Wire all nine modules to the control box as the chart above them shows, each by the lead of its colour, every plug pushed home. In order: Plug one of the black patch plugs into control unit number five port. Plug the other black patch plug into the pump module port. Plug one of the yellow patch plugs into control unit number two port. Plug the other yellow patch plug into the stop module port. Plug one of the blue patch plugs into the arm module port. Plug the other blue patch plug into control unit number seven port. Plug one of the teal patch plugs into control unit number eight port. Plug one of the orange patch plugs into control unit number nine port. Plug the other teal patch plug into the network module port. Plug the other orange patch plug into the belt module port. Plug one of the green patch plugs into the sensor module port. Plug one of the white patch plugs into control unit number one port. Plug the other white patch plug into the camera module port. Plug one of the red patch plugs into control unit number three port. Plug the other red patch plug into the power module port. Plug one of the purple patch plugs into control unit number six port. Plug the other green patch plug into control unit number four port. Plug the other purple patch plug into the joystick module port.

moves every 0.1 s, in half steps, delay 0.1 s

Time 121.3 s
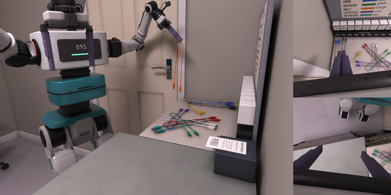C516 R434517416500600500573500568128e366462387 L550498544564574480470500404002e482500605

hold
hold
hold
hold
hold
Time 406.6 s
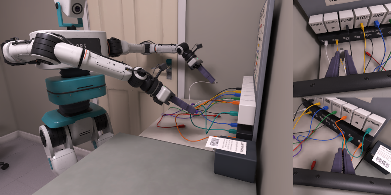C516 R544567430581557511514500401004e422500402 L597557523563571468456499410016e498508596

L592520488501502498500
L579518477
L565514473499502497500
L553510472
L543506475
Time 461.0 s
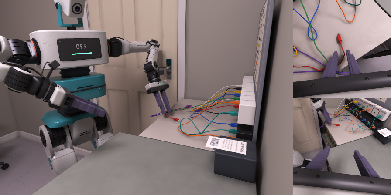C516 R454558416572554543551500414080e341482380 L523590490532586461421501438028e508505586

L522496472481496483500
L522496474481496483500
L518496477484496487500
L513494484489498491500
L505498493
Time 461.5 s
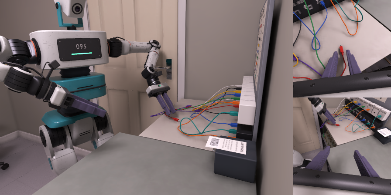C516 R454558416572554543551500414080e341482380 L529589483545573448424500435028e510506584

hold
hold
L507504494503496503497
L513508490507492505500
L513510490508490508500
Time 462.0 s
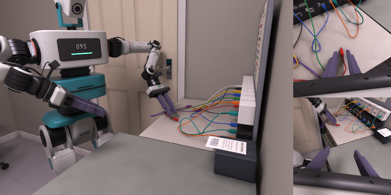C516 R454558416572554543551500414080e341482380 L530589482546572448425500434028e511507583

L511512489508492508500
L508512490505496504500
L508514492
L507518494e513500479
L506518496
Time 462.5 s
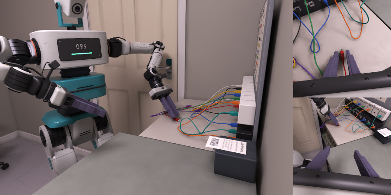C516 R454558416572554543551500414080e341482380 L533592479545576454429500430025e516508576

L503508497500500500500
L500504500
hold
L500500500500500500475
hold
hold
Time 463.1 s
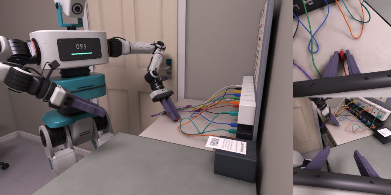C516 R454558416572554543551500414080e341482380 L534595478545576454429500430025e517508574

hold
hold
hold
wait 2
L504474502500494500500
L508446506499488497500
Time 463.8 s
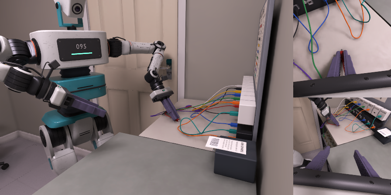C516 R454558416572554543551500414080e341482380 L534595478545576454429500430011e517508574

L513432510497488497500
L522430514497486497500
L532430522499480497500
L540432528499474497500
L551430534499472497500
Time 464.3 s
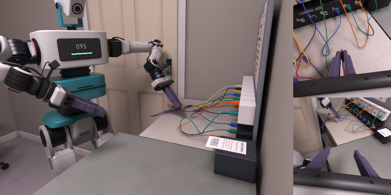C516 R454558416572554543551500414080e341482380 L540575482554575461441500419011e512505581

L559426540499472497500
L564426544501472498500
L563428546501470498500
L568434550501470498500
L571444553499472497500
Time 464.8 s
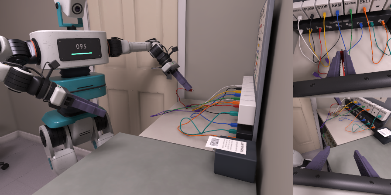C516 R454558416572554543551500414080e341482380 L555557493563574475463500407011e510504585

L575456559499480497500
L578466563499490497500
L580480564
L580492564e476512522
L579498565500500496500e478512517
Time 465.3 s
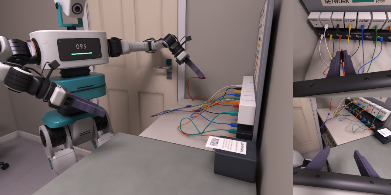C516 R454558416572554543551500414080e341482380 L576546509566573484477500403011e505504590

L579500565e484506513
L579502565e491504507
L579506565502500496500
L582514558500504496500
L583524546499510497500
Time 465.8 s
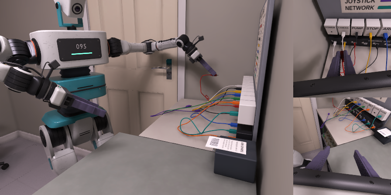C516 R454558416572554543551500414080e341482380 L598547527568572484477500403011e502506593

L583538530500518500500
L582548517500524500500
L571546506501522498500
L560536497502518496500
L551528487501512498500
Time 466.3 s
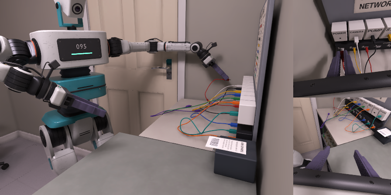C516 R454558416572554543551500414080e341482380 L621557534564571472461499408011e509504585

L545522480501508498500
L540512478
L531506483500502500500
L517502490
hold
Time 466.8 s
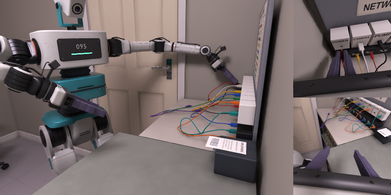C516 R454558416572554543551500414080e341482380 L633561530563571467454500411011e518504573

hold
hold
L501500498
L504500495
L507502494
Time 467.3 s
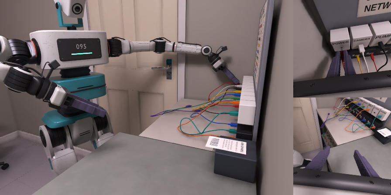C516 R454558416572554543551500414080e341482380 L633561530563570467454500411011e519504571

L509502495
L509500495
L509500495
L511500494
L514500493
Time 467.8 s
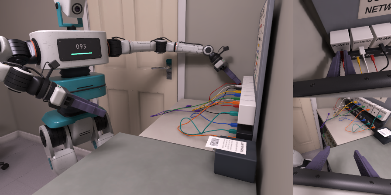C516 R454558416572554543551500414080e341482380 L635561529563571467454500411011e521504568

L515500491
L517500490
L517500490
hold
hold
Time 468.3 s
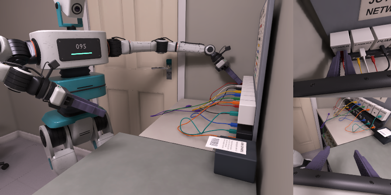C516 R453558416573554543551500414080e341482380 L637561528562572468454500411011e522504565

L506500496
L501500498497500497510
hold
L499500497
L499500497501500498500
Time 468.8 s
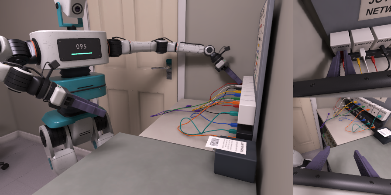C516 R454558416572554543551500414080e341482380 L637562528563570467454499411011e522504566

L500500500e501492503
hold
hold
hold
hold
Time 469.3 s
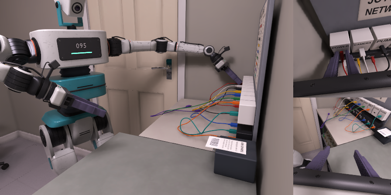C516 R454558416572554543551500414080e341482380 L636562528563570467454500411021e521503567

hold
hold
hold
L501500503
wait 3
L484480506
L469462513501498503500
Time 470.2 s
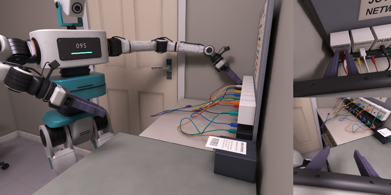C516 R454558416572554543551500414080e341482380 L636561528563570467454500411021e521503567

L455462514501494503500
L446474505501488503497
L428486500500478504500
L412490493500470504500
L402496490502466505500e461516540
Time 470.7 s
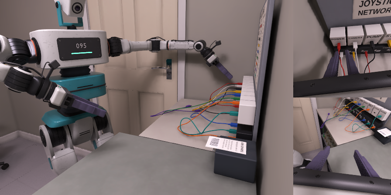C516 R454558416572554543551500414080e341482380 L620553530565572477466500406021e512502582

L400502486501466507496e471516527
L402516481501470507500e482510516
L404530475501474507500e490504509
L408546472501480509500e497502501
L414556468500486511500
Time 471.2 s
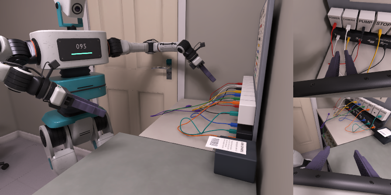C516 R454558416572554543551500414080e341482380 L593557525566575496494500400016e505506589

L417560465500488511500
L417562465501490509500
L417560465499490508500
L418560463499488508500
L420560464501488509500
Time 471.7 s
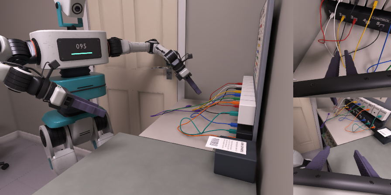C516 R454558416572554543551500414080e341482380 L568575515560580504507500400016e510505584

L423556466501490509500
L435546473499492508500
L453534483498494506500
L473518491
hold
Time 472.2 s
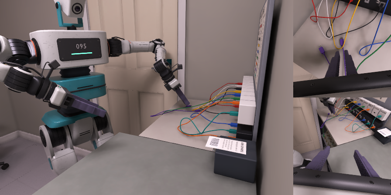C516 R454558416572554543551500414080e341482380 L553585509556583507513500401016e516505576

hold
hold
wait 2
L501502498
hold
hold
